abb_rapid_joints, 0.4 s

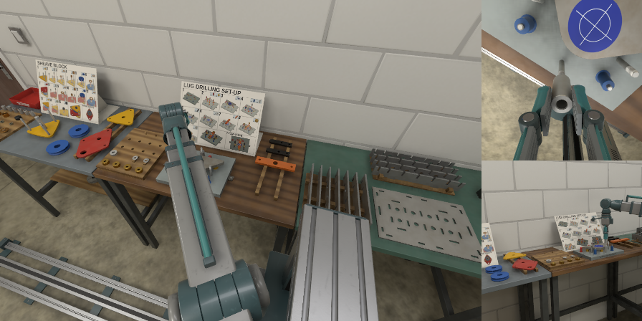R joints 53 99 41 42 0 -99 -1, 371 -429 140, 0 0 -100, -79 -62 0, 21. Torso joints 674. Base. Camera -21 93 786, 20 -67 -72, -96 -29 0
MoveAbsJ [53.2,98.8,41.3,42.2,0.0,-99.1,-1.2], vmax, fine, tool0;
g_MoveTo 21.1;
Set_torso [674.3];
Set_base [0.0,0.0,0.0];

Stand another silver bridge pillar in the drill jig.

MoveAbsJ [53.1,97.8,40.3,41.1,0.0,-98.1,-1.1], vmax, fine, tool0;
g_MoveTo 11.1;
